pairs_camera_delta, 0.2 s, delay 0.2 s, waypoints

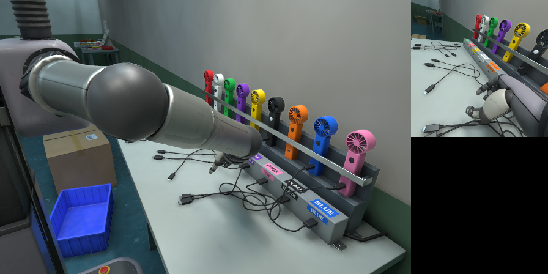R 26 82 707, -50 66 56, 42 -38 83, 18, tips 12 18 104, 12 61 105, 6 36 62, -8 34 55. Base. Camera 1269, 1 -90 -43

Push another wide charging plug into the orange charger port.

position x=-40 y=+53 z=-8 rotation rx=+1.9 ry=-42.5 rz=-7.4 grip=+1 thumb thumb_x=+0 thumb_y=+0 thumb_z=+0 index index_x=+0 index_y=+0 index_z=+0 middle middle_x=+0 middle_y=+0 middle_z=+0 ring ring_x=+0 ring_y=+0 ring_z=+0 | base forward=+0 left=+0 turn_left=+0.0
